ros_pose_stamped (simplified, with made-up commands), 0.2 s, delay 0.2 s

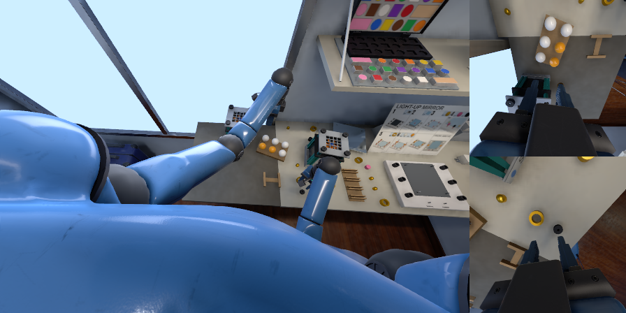R 417 -262 95, 0 1 -100, -58 -82 -1, 41. L 626 -7 264, 0 0 -100, -100 -2 0, 38. Base. Camera 91 18 871, 43 12 -89, 28 -96 0
right_pose: {position: {x: 0.4173, y: -0.2619, z: 0.0951}, orientation: {x: -0.953, y: 0.302, z: 0.000, w: 0.006}}
right_gripper: {position: 0.0408}
left_pose: {position: {x: 0.6264, y: -0.0075, z: 0.2643}, orientation: {x: -0.715, y: 0.699, z: 0.001, w: 0.002}}
left_gripper: {position: 0.0381}
base: {forward: 0.0000, left: 0.0000, turn_left: 0.000}

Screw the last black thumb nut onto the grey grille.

right_pose: {position: {x: 0.3984, y: -0.2814, z: 0.0583}, orientation: {x: -0.975, y: 0.223, z: -0.001, w: 0.006}}
left_pose: {position: {x: 0.6265, y: -0.0079, z: 0.2643}, orientation: {x: -0.715, y: 0.699, z: 0.002, w: 0.002}}
